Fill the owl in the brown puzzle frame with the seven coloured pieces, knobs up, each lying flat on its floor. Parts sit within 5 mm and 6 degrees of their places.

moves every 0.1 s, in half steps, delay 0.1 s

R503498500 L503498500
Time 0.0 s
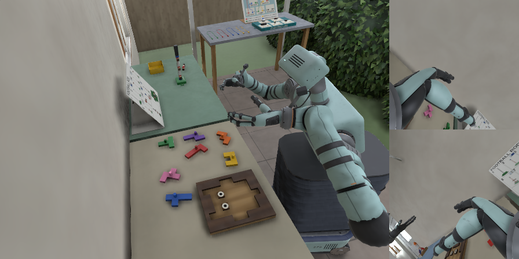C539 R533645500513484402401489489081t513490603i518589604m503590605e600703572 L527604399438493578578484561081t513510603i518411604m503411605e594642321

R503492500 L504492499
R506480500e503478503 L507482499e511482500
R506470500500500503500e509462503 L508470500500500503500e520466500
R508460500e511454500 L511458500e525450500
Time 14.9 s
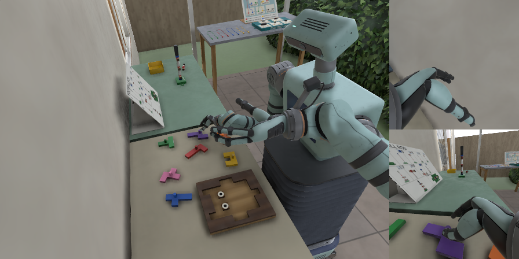C539 R491699494426567499499500600017t513519605i513561605m505537563e587702494 L511575351421492560561484578081t513510603i518411604m503411605e604608295

R493526501t500499500m499500500
R499520501m500500501e500498511
R501510501i500501500
hold
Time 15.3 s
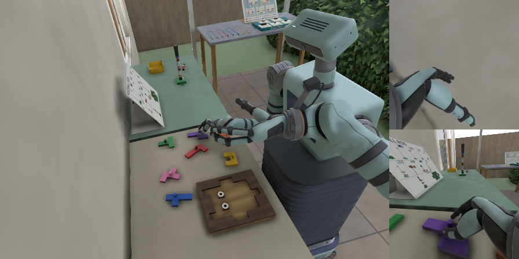C539 R489705494426568500499499600014t513521604i513558605m505537562e586701496 L511575351421492560561484578081t513510603i518411604m503411605e604608295

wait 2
Rt500505500i500496500
hold
Rt500505500i500496500
Rt500505500i500496500
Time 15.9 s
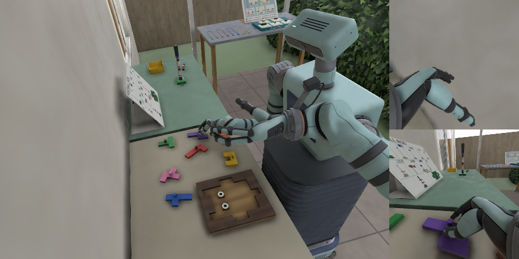C539 R489706494426568500499499600010t513524605i513556605m506537562e586701496 L511575351421492560561484578081t513510603i518411604m503411605e604608295

Rt500504500i500496500
Rt500504500i500496500
Rt500505500i500495500
Rt500502500i500498500
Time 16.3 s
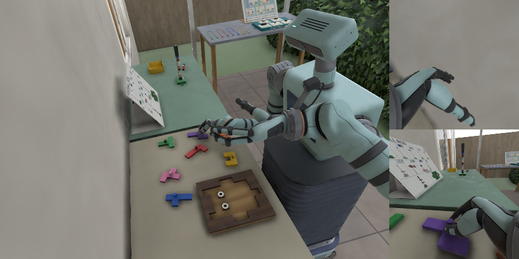C539 R489706494426568500499499600004t513528605i513552605m506537562e586701496 L511575351421492560561484578081t513510603i518411604m503411605e604608295

Rt500504499i500496499m500500499
Rt501508497i502492497m500500497
R501494501
R501484501t501510497i502491497m500500497
R501470501m500500497
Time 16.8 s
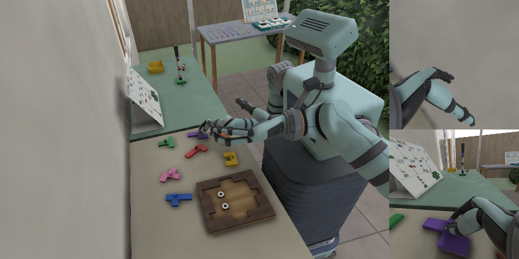C539 R489706494426568500499499600002t513529605i513551605m506537561e586701496 L511575351421492560561484578081t513510603i518411604m503411605e604608295

R503458503
R501454501m500500497e480502486
R501458501e479502487
R500470503e484500490
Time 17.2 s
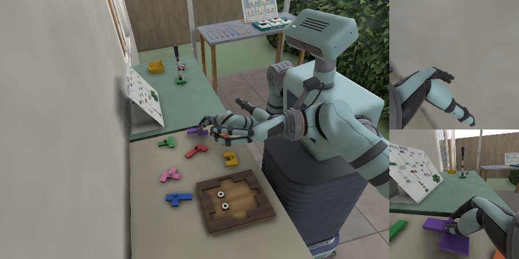C539 R489697494426568500499499600002t513529604i514551605m506537557e584702493 L511575351421492560561484578081t513510603i518411604m503411605e604608295

R500484503m500500498e491500494
R501494501e496500499
Re497500500
Rm500501498
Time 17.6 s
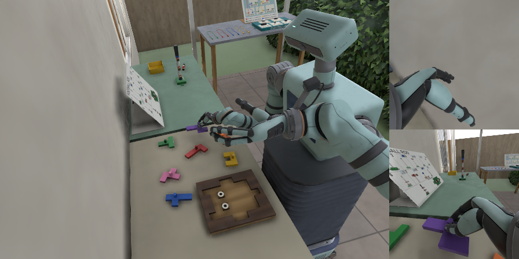C539 R489694494426568500499499600002t513529604i514551605m506537555e582702492 L511575351421492560561484578081t513510603i518411604m503411605e604608295

R503498491500492500500
R506496477499478501500
R504494465497464500500
R504494456499452499500e509490559
